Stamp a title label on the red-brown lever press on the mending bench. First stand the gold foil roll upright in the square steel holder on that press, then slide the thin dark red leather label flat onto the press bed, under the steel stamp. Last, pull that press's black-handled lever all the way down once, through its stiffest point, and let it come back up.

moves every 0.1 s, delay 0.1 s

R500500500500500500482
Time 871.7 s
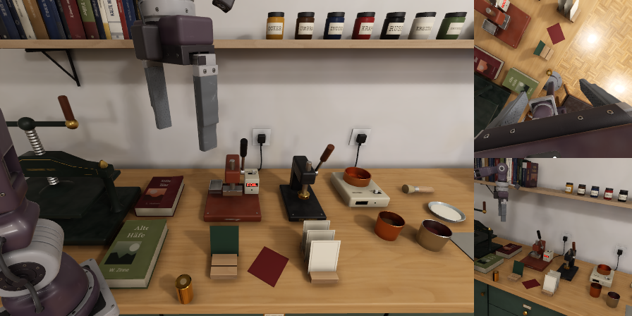C528 R479534327500600500571500430110e424491308

R499506500501497499500
R499515500502493498500
R498524500504489497500
R497531501505485496500
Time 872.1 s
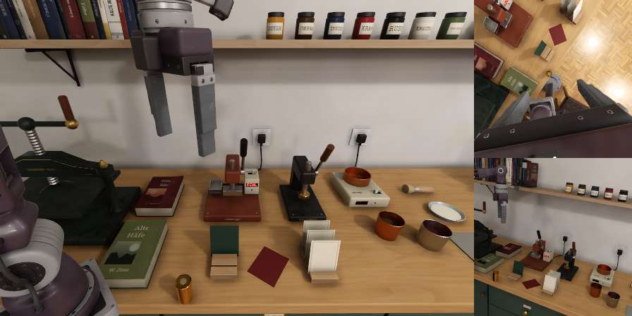C528 R478538327501600502576500434092e422491307

R496534501506483495500
R496535501507483495500
R496534501507483496500
R495534501507483496500
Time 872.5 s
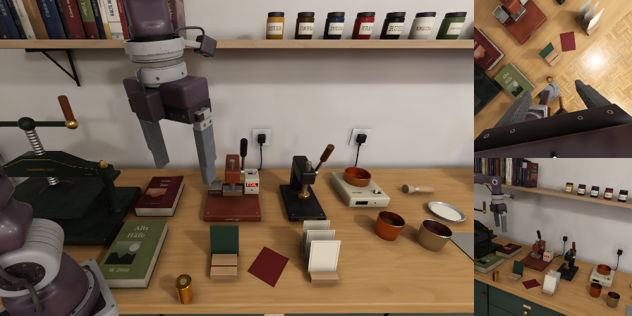C528 R477553327506599512588500453092e414491302

R495534501507483497500
R495533501508483497500
R495533501508483498500
R495534501507482498500
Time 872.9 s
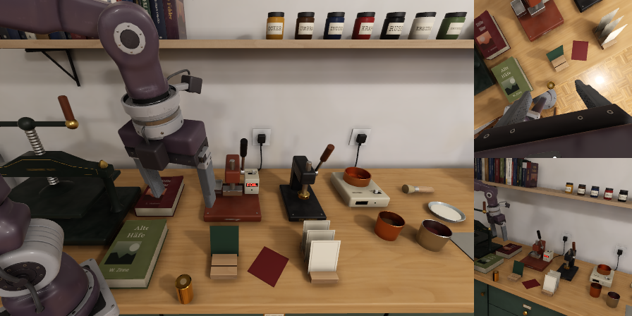C528 R475567328505597524597500476092e411491300

R495535501507482499500
R495535501508483499500
R495535501508483499500
R494535500508483500500
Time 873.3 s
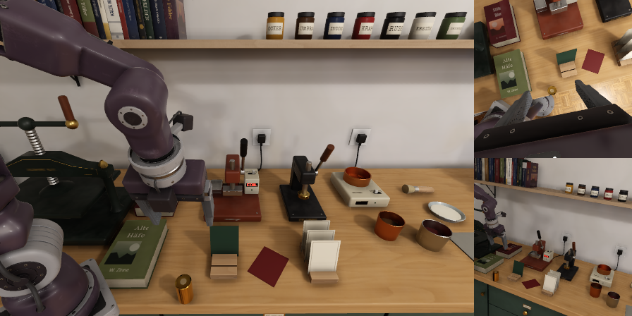C528 R473581328499594535600500501092e417491302

R494534500507483501500
R494534500508483501500
R494534500508483501500
R494533500508483502500
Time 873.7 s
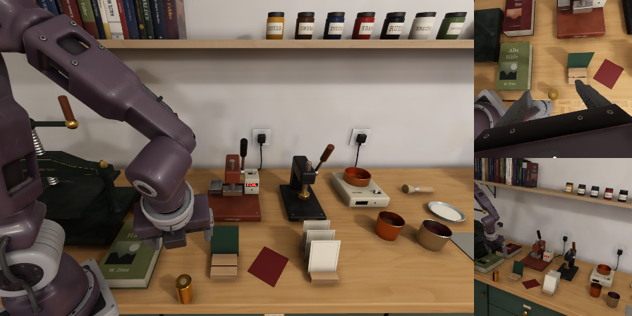C528 R470595328489589544597500524092e433492309

R493534500507483503500
R494536500507483503500
R495536500505486502500
R497531500503492501500
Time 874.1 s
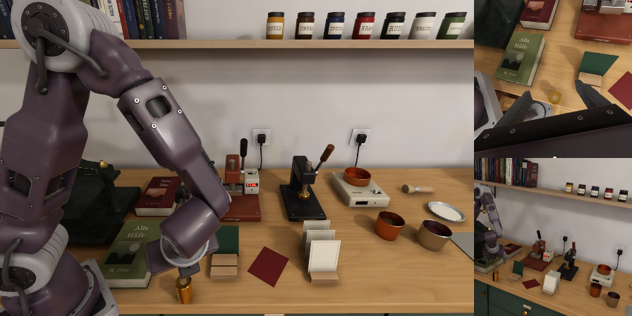C528 R468610329474583549589500546092e456500314

R498521499501497500500
R499510499500499500500
hold
hold
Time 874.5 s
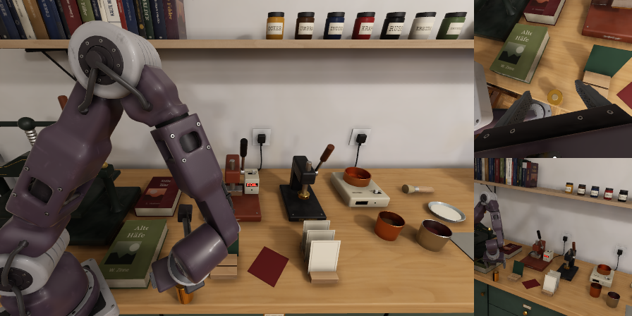C528 R467617329471582550586500551092e467507313

R500510500499500500472e507505496
R499520499e516511491
R499523499e519514487
R500522499e517513486
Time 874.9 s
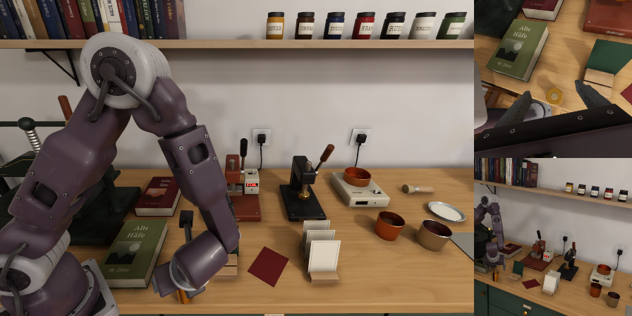C528 R467622328471582549586500551092e470509312

R500520500e515512486
R500517500e512511486
R500510500
hold
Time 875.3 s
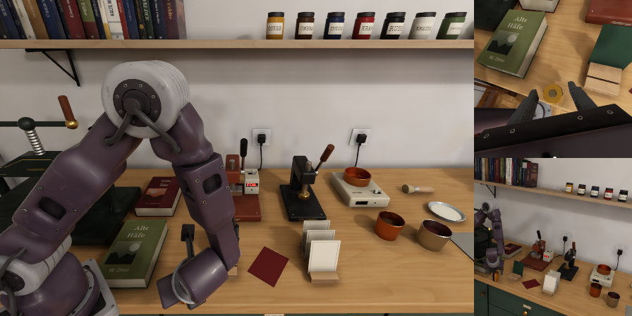C528 R467630328470582549586501551064e476515306

hold
R500499500500500500462
hold
hold
hold
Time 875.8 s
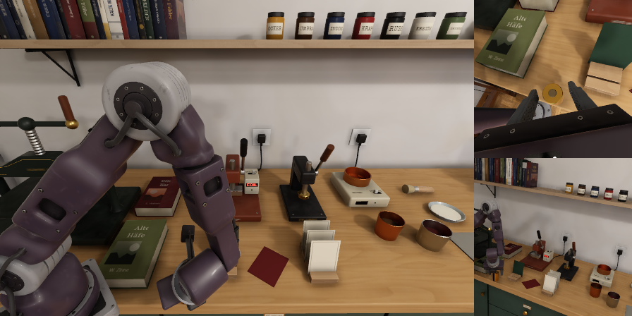C528 R467630328471582549586500551054e477515306

hold
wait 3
R502487502500501500500e487488496
R504472505500503499500
R509459511501507499500
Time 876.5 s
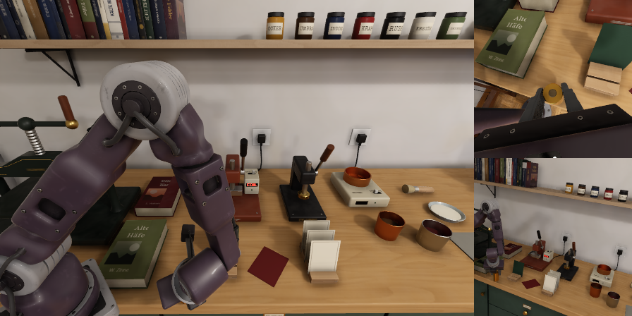C528 R467628329471582549586500550037e475514305

R513453519501510500500
R516452527501513501500
R516455533501516501500
R515458537502518500500
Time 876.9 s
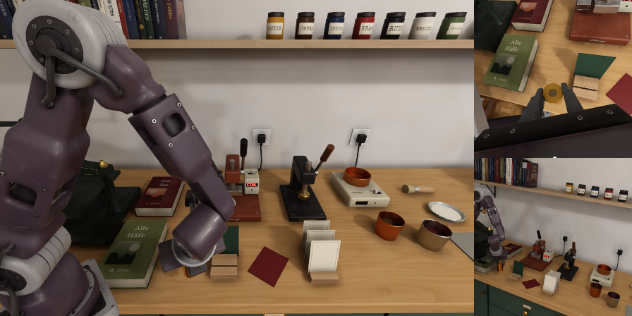C528 R472611335478583552592500539037e458501308

R512460540502518500500
R509461543501518500500
R506462545501519500500
R503464547501519500500
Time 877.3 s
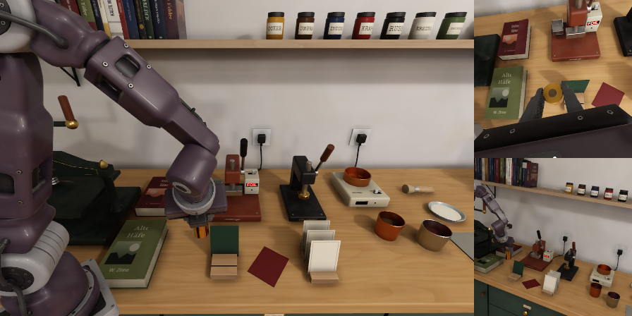C528 R477595351491583556599500516037e441494311

R501467548501519500500
R500471550500519500500
R500475551500519500500
R500479552500520500500
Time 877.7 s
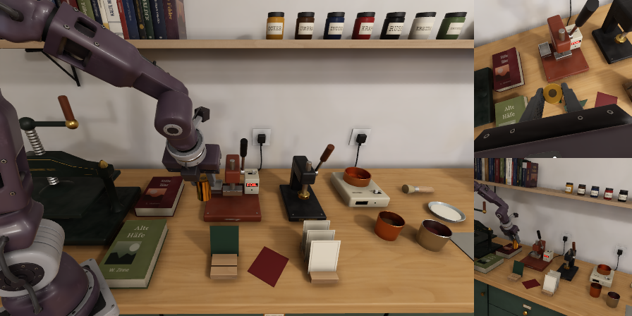C528 R478582369506583555599500489037e427492311

R500483552501520499500
R500488553501520499500
R499494553501519500500
R499502551501519500500
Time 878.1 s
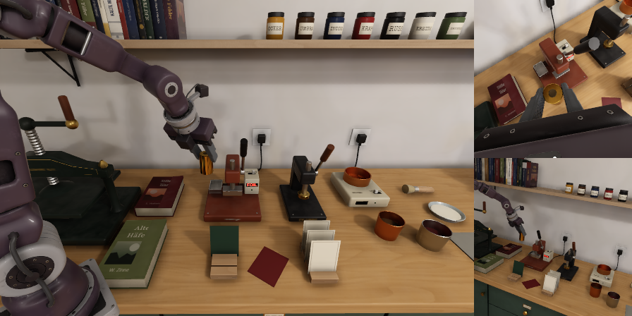C528 R478575389521584550593500462037e426492315

R498510549501519500500
R497519546501520499500
R496527542501520499500
R496535537501519499500
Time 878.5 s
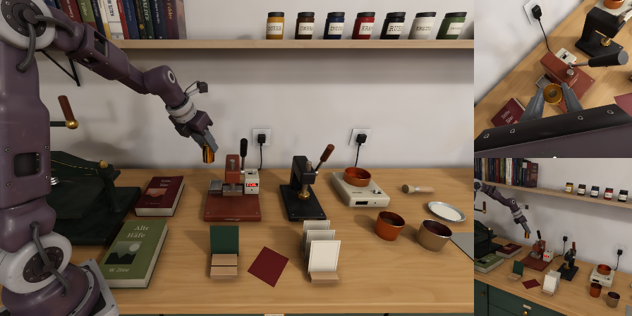C528 R477578409533585542579500439037e427496331

R497541533502518499500
R498543527502517498500
R498542522502515498500
R499536516502512497500
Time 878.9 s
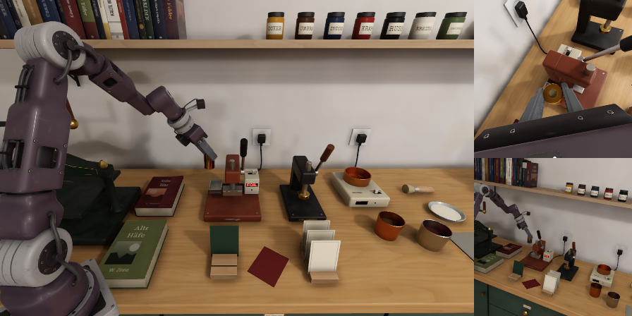C528 R476594422544584533561500421036e420506353

R500529510501509498500
R500517505
hold
R500501500500500499500
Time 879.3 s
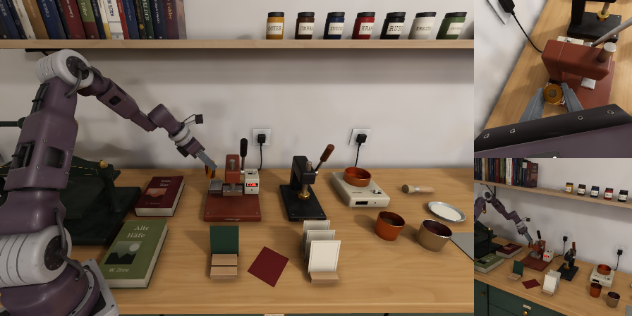C528 R476606427550582528550500413036e413516364

hold
hold
R500500500
R503505503
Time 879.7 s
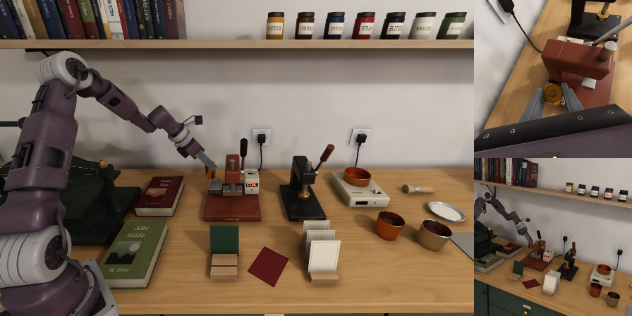C528 R476606427550582528550500413037e412516365

R508514507501500501500
R511521508
R509522506
R505521504
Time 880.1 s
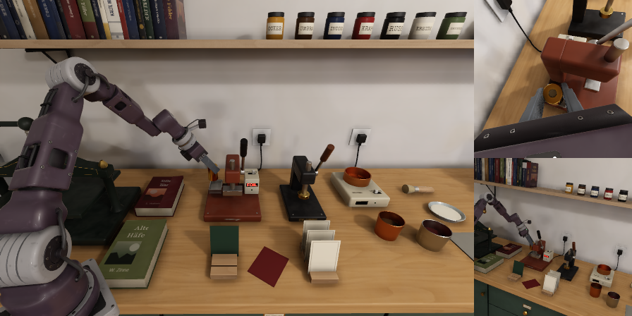C528 R478611429550582529550501413036e414520368

R502519502
R500517500
R499516500
R500512500
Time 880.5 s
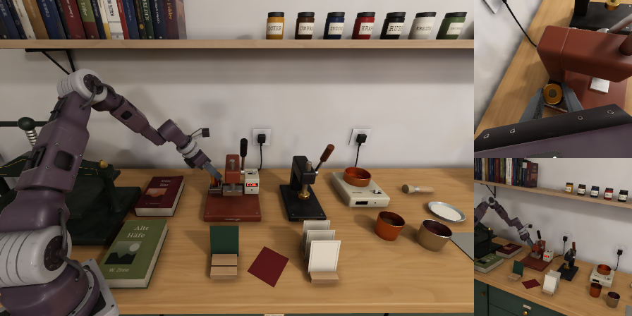C528 R479619430549582529550501413036e413526373

R500506500
hold
hold
R500500500
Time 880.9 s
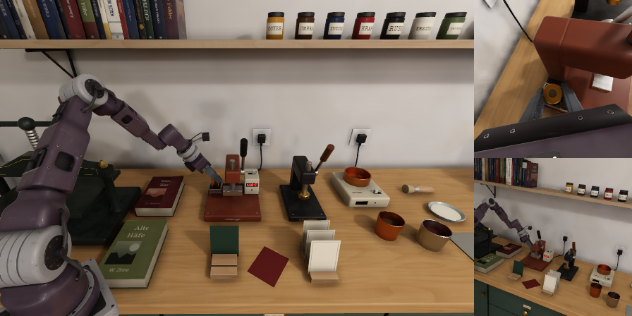C528 R480621430550582529550501413037e412528375

hold
hold
hold
R500500500500500500522
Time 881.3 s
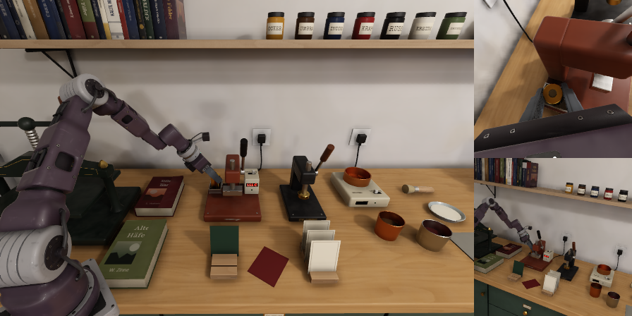C528 R480621430550582529550501413036e412528374

hold
hold
hold
hold
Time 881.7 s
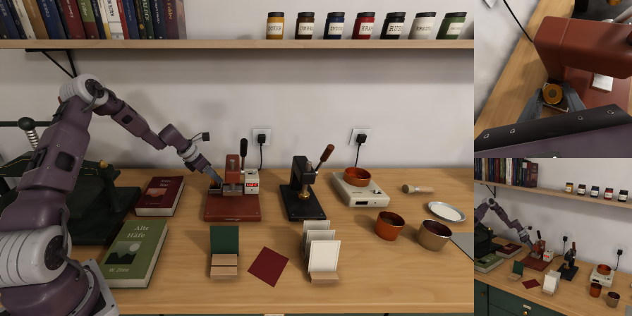C528 R480621430550582529550501413053e412528374

hold
hold
hold
R494488497499500500500
R487476493498500501500
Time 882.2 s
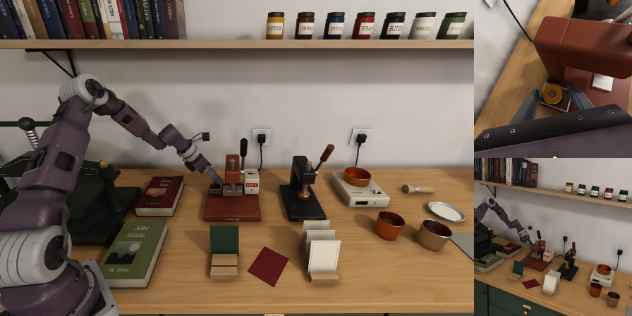C528 R479621430550582529550501413058e412528374

R475469487498501503500
R467469481497502505540
R461475472496502507540
R463482464495502509540
